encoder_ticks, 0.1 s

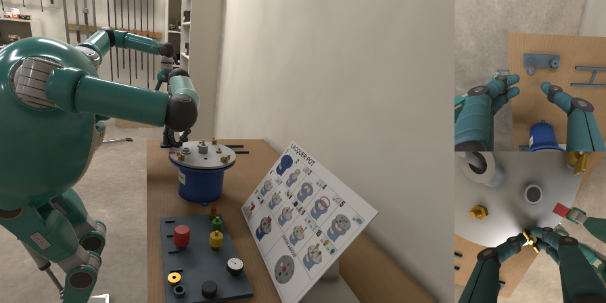R joints 94 36 -62 108 -97 100 61, 410 -7 181, 1 -1 -100, -87 -49 0, 7, tips 0 -13 145, 12 8 146, -12 15 148. L joints 94 108 -74 115 -75 83 28, 395 423 249, 1 0 -100, 100 -1 1, 34, tips 0 26 145, 12 -25 147, -12 -25 146. Torso joints 434. Base. Camera 296 -1024 561, 27 89 -37, 96 -26 9
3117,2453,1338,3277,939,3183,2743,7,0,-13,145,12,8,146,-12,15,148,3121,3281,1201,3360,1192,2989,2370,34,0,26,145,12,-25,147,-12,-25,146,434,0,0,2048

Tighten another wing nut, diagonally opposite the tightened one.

3115,2454,1340,3280,936,3183,2788,0,0,20,125,12,-14,133,-12,-22,126,3120,3281,1201,3360,1192,2989,2369,34,0,26,146,12,-25,146,-12,-25,146,434,0,0,2048
